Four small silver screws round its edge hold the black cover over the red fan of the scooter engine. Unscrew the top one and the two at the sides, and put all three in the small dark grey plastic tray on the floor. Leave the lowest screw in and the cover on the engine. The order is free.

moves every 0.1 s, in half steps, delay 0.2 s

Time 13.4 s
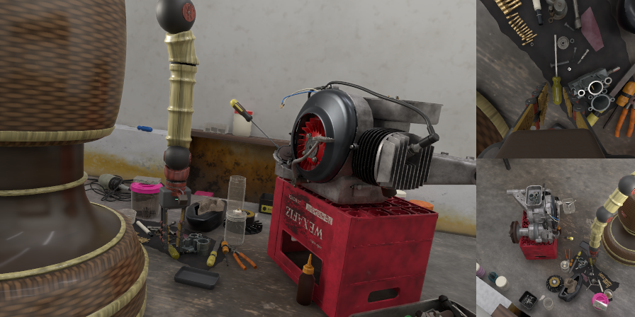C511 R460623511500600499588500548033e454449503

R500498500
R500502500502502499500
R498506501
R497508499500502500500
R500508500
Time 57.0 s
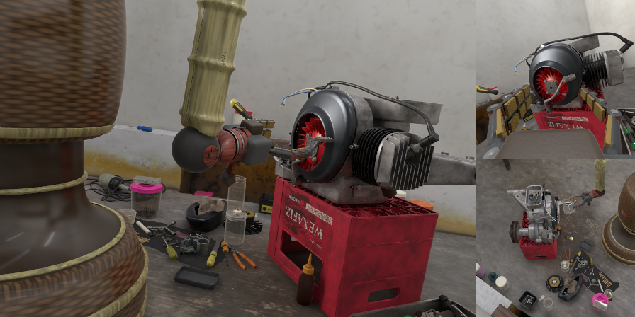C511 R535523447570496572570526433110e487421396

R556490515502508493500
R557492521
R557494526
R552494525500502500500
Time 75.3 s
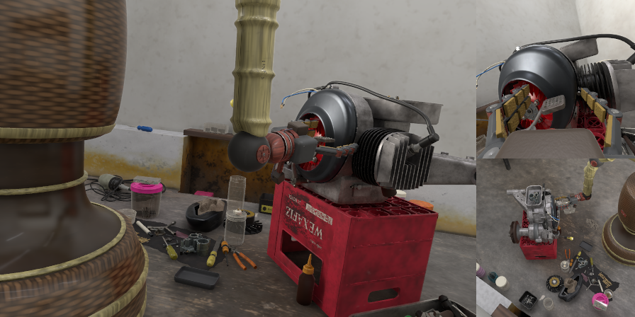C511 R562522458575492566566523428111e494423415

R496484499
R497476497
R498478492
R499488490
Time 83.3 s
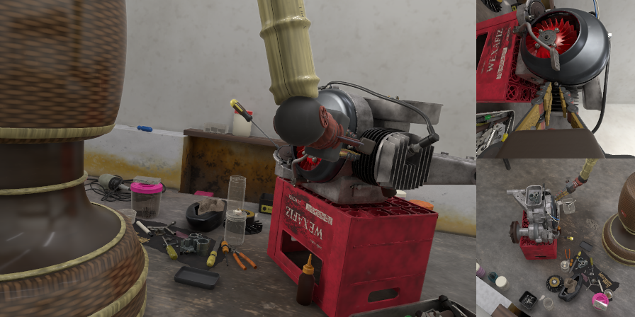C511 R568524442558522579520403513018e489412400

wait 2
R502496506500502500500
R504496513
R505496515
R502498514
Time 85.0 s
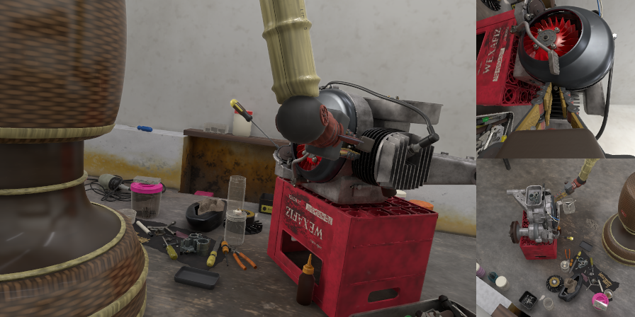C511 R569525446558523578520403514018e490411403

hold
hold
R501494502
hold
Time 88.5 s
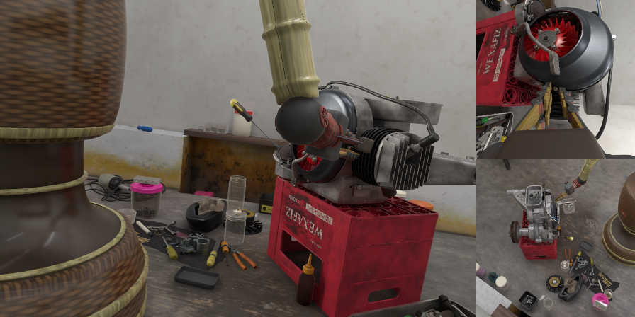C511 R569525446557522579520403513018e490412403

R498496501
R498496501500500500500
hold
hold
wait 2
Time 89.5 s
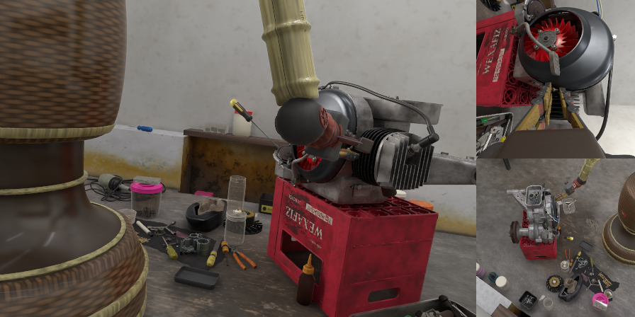C511 R569525446558522579520403513018e490412403

hold
hold
hold
R499496504500500500491
R499496503
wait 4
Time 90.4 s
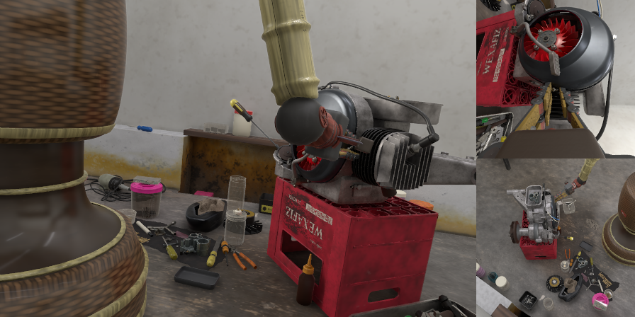C511 R569525446558523578520403513017e490412403

R501494502500500500496
hold
hold
hold
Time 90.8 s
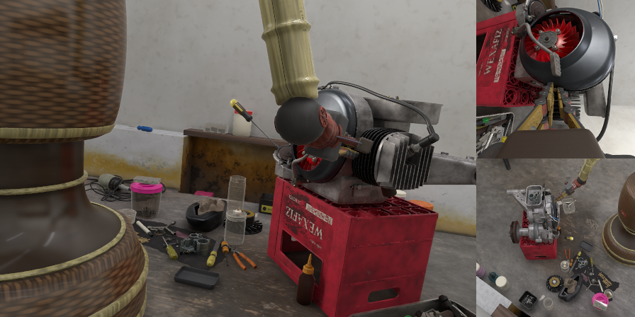C511 R568525446557523579520403514008e490412404

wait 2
R498494501
R496494499
R491496497
R488496496
R485498494
R484500495
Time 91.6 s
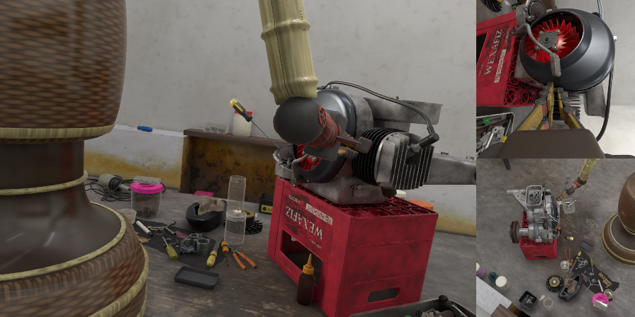C511 R567525446558523578520403514008e490411403

hold
hold
hold
R488498496498502501500
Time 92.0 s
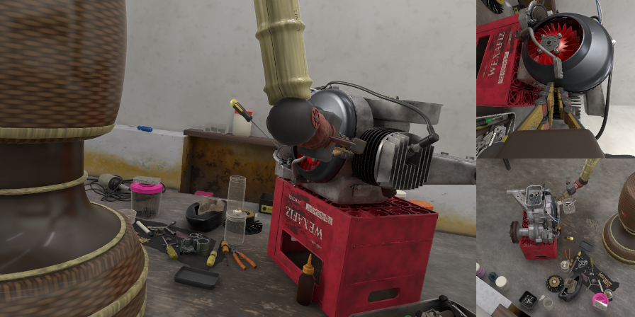C511 R565525445558523578520403514008e489412402

R475498489496504501500
R460496481492508502500
R446496476487514504500
R434498471484518508500
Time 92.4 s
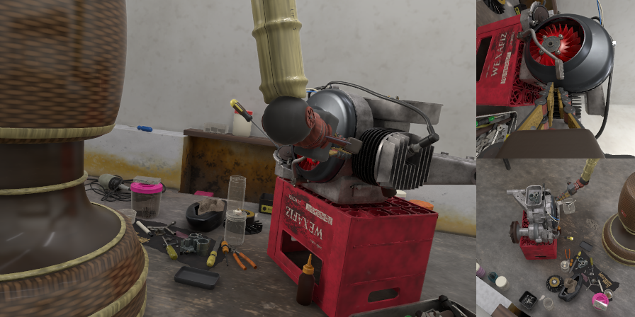C511 R562526444559525577521403515008e488408401

R429500471482520508500
R438502472480520509500
R448506477476522510500
R463510483474524511500
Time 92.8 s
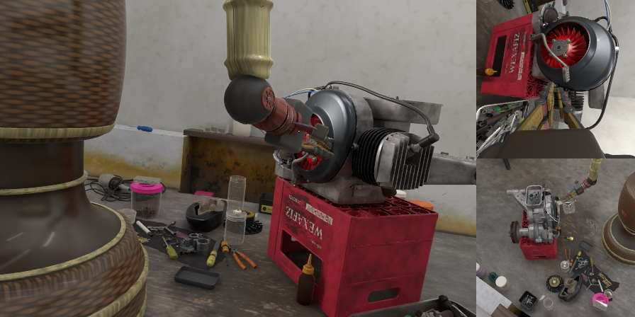C511 R548526438567537564529407524008e483396400

R472512486475526513500
R477512489475528513500
R479512488474528511500
R477512487474526511500
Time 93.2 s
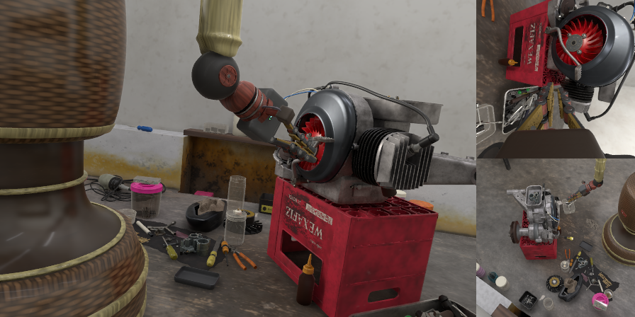C511 R540529434573553543542416534008e480387408

R479512486475526513500
R477514487475526513500
R472522486475526513500
R461536485480520511500
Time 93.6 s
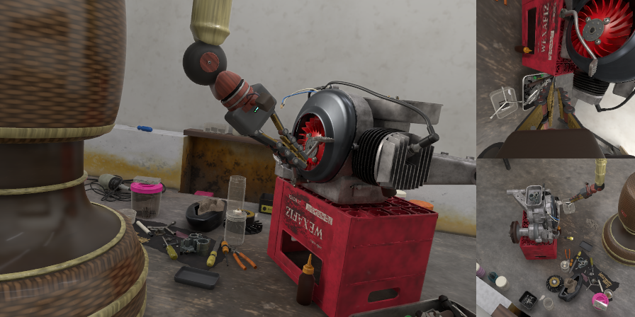C511 R536532431574564521554425539008e479383417

R454550488487514511500
R448564496492508515500
R445572512497502518500
R444576533502498518500
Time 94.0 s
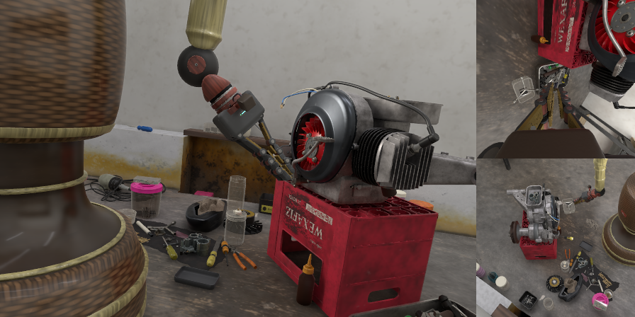C511 R527542428568573500567437540008e480388428

R443576550505496522500
R447574562506496525500
R446574566506496525500
R446572566506496525500
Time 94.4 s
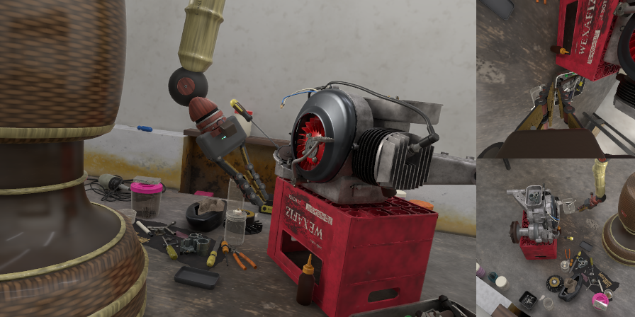C511 R515559436557582502575447541008e481398436

R444572567506496525500
R444572567504498526500
R446572566504498526500
R446570566502498527500
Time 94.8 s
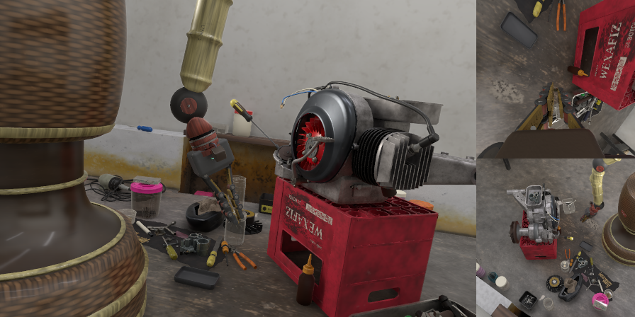C511 R503575450540591506583461540008e481409448

R446570566501498527500
R446572566498500526500
R449572563497500524500
R455574555498500520500
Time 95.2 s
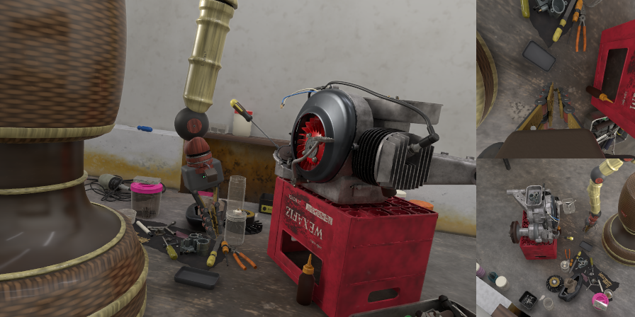C511 R492592464522597506588477541008e478421462

R466574543499500515500
R477570526499500511500
R490560516
R496544506501500502500
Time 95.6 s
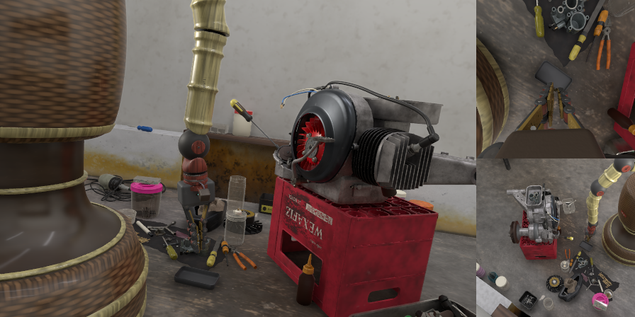C511 R483609475508600503591491541008e473437470

R498526501
R503510501
hold
R500496500
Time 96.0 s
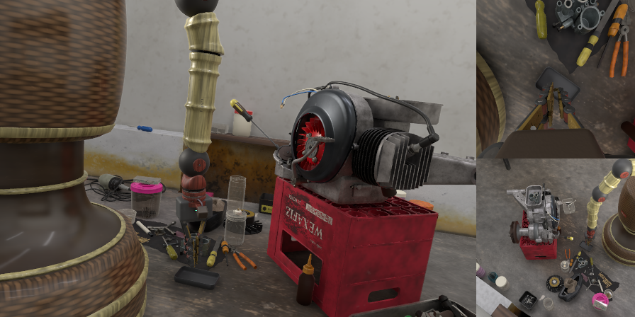C511 R482618476507600503591493541008e471444470

hold
hold
hold
R499514498
R499530498
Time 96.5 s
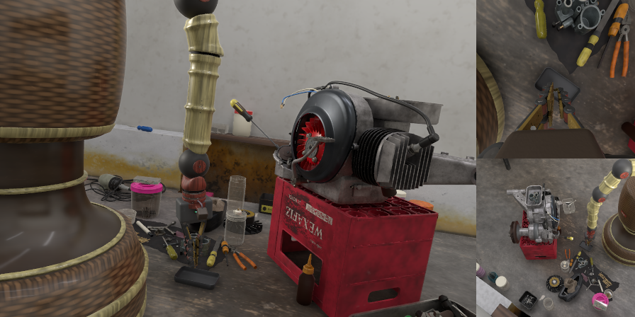C511 R482618476507600504591492541008e471444470

R497534497
R502526499
R500518500
R500510500
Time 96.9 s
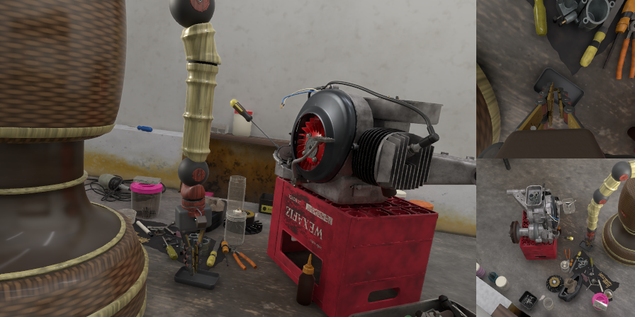C511 R482625475507600503591493541008e469451468

R500504500
hold
hold
hold
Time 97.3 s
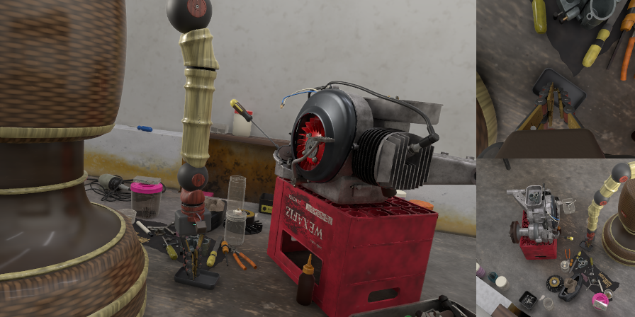C511 R482627475507600504591492541008e468454468

R500496500500500500512
hold
hold
hold
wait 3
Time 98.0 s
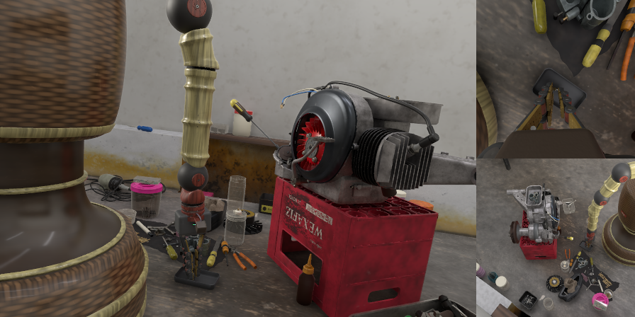C511 R482627475507600503591492541018e468453468

hold
hold
hold
R500492500
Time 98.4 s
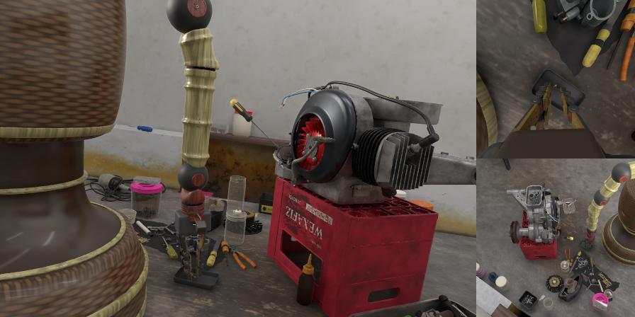C511 R482627475507600503591493541020e468453468

R500484500
R500468500
R500450500
R502432499499500498500
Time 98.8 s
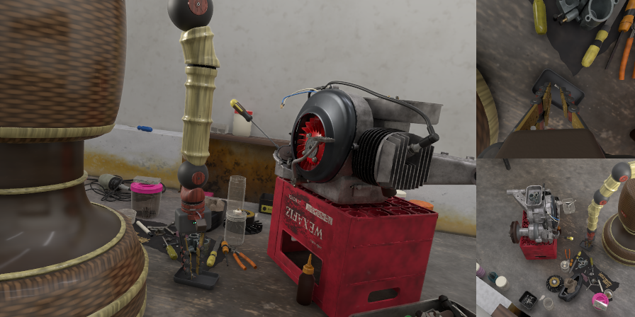C511 R482623475507600504591492541020e469450469

R508418498501500496500
R514408498504500492500
R520402498507500489500
R528400495508498485540
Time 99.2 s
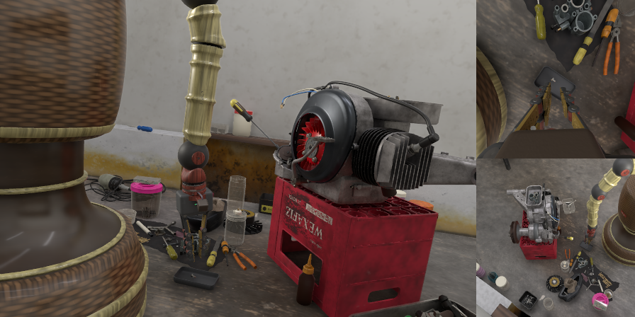C511 R484607475510599505590488541020e474434470

R534398493508498480540
R535396493508498480540
R536396494508500479540
R538396494510500478540
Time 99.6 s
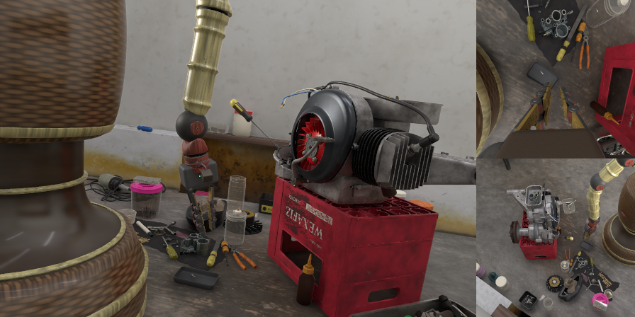C511 R490586474523597511588475541023e477414467

R538396494510500478540
R542396493509500476540
R542398493508500474540
R542398493510498473540
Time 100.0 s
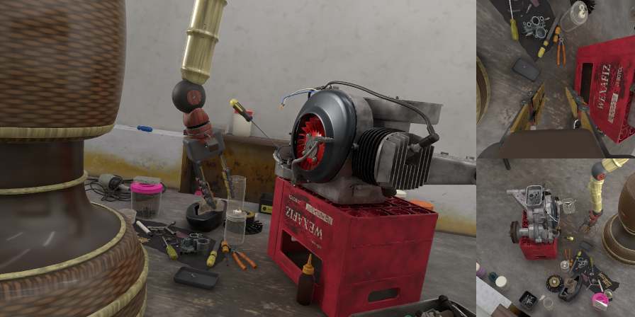C511 R498564473538591518582458539056e477396463

R544396494510498473540
R546398491510500472536
R546398493509500470500
R547400491508500468500
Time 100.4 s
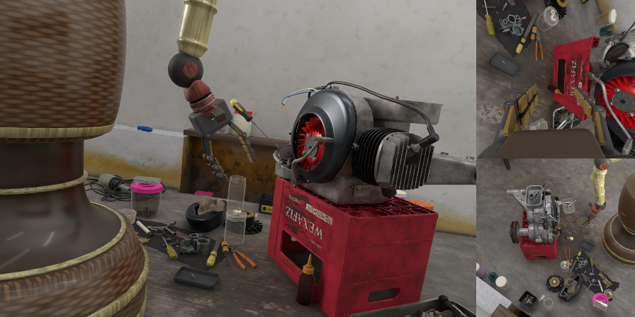C511 R508542472555580524572440536092e475382456

R547400489510502467500
R544402486510502465500
R544402486509500463500e482478470
R549408488509502463500
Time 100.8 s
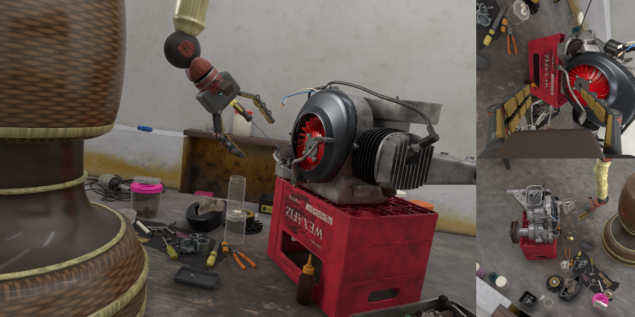C511 R517522469571564529556423531110e472373451

R556414492509502463500
R562426496508502468500
R566440503508502474500
R567458512505502482500
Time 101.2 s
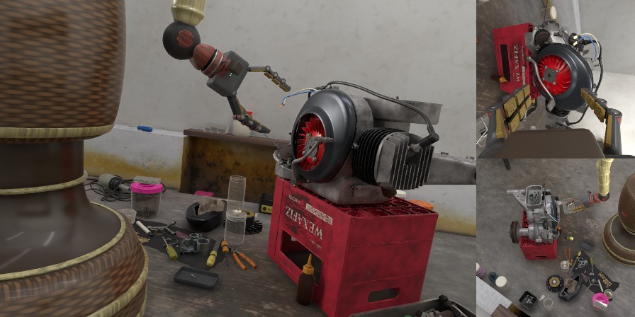C511 R529504468585543531536410526110e470370446

R565476519503500489500
R557488521
R548494518
R534494514
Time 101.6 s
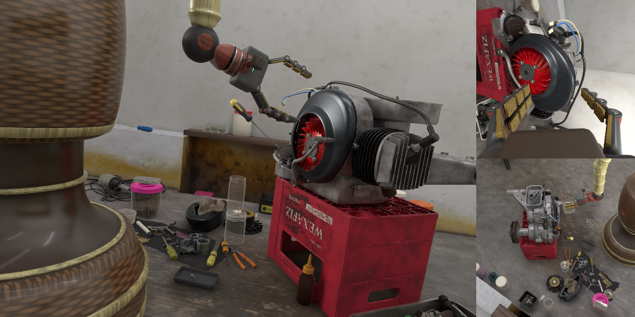C511 R543499471588534532527407523110e472371447

R523496511
R512496504
R504496501
hold
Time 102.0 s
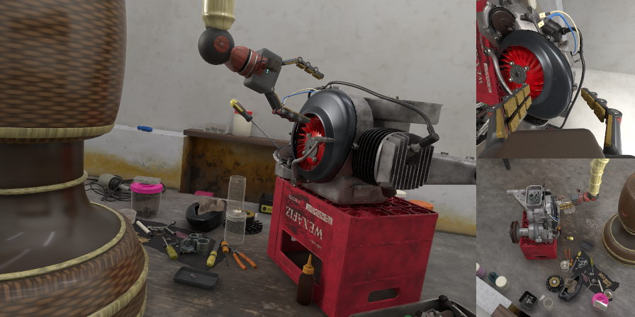C511 R549499474588534532528407523110e473372448

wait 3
R500500500
R502504499499502498500
R503506497
R501506497
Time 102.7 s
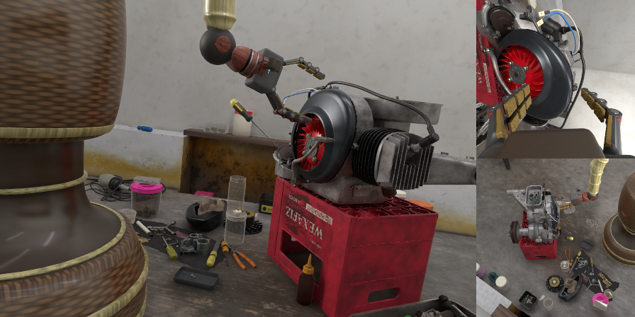C511 R549500474588534532527407523110e474373448

R503506497
R504506499
R504506499
R504504499
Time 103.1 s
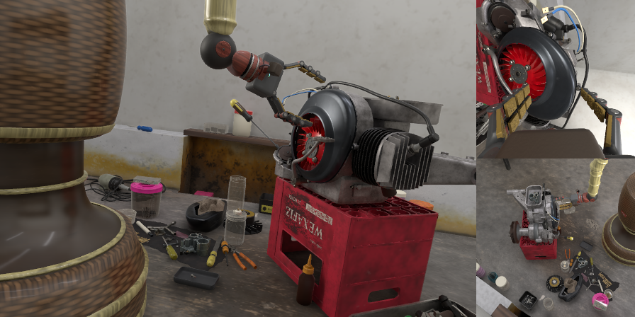C511 R551502473589534531527407523110e474375448

R506500500
R508496504
R508494504
R508494504
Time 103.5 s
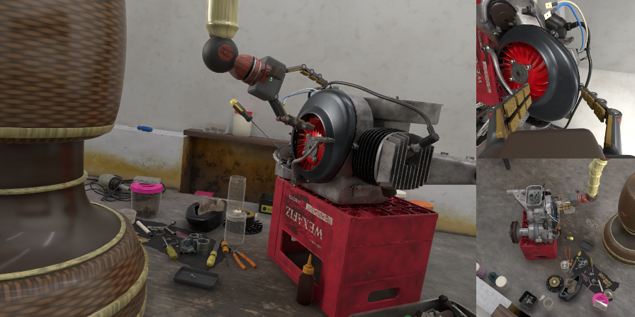C511 R552503473589534531527407523110e475376448

R508496504
R508496504
R505496503
R497496499
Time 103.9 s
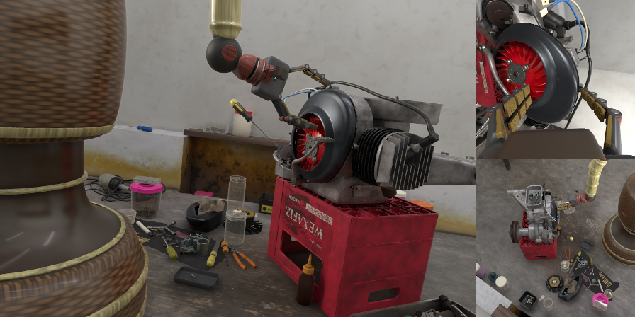C511 R554503474589534531527407523110e475376449

hold
hold
hold
hold
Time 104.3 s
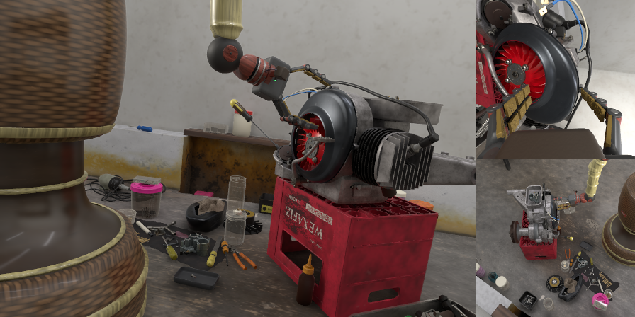C511 R554503474589534531527407523110e475376449

hold
R496490499
R495486497
R502486499
R511492501
R510504499
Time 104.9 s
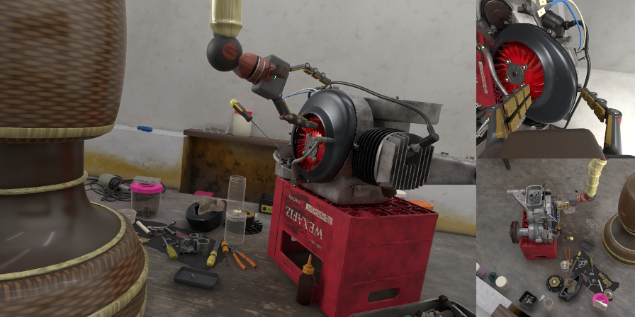C511 R554501474589534531527407523110e475375448

R502514499
R496512506
R492508515
hold
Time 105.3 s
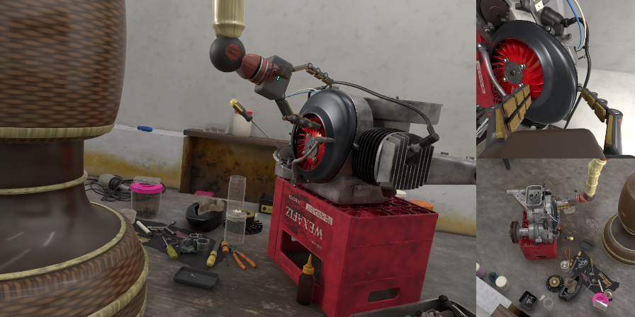C511 R556502474589533531526406523112e476377448

hold
hold
hold
R492506513
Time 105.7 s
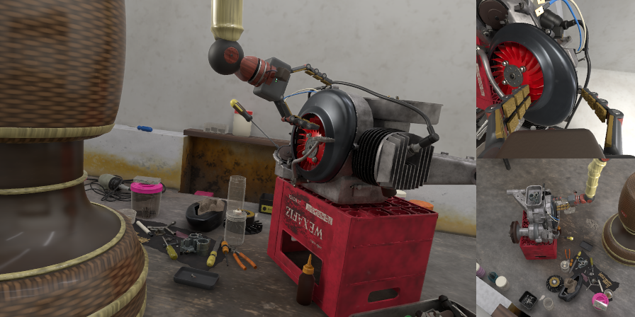C511 R555503475590532531526406522112e476377450

R489506523
R487498519
R493488504
R503484484
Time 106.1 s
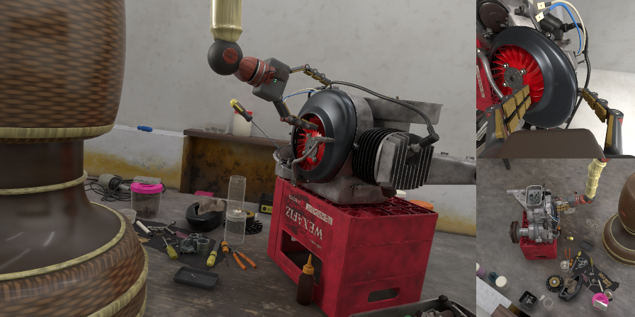C511 R554503478590532531526406522111e475377452

R509488470
R508502474
R504510492
R496510508
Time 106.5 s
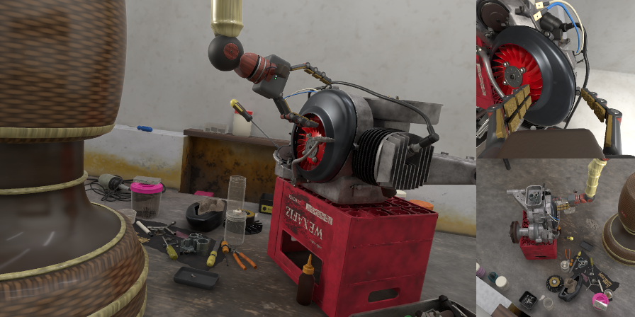C511 R555501474589534531527407523110e476376448

R490508516
R489508523
R487508523
R489498516
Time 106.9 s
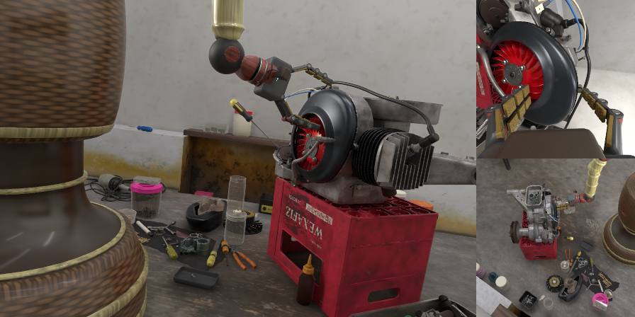C511 R555503475589532531526406522112e476377450

R493488504
R503484484
R510488472
R509502476
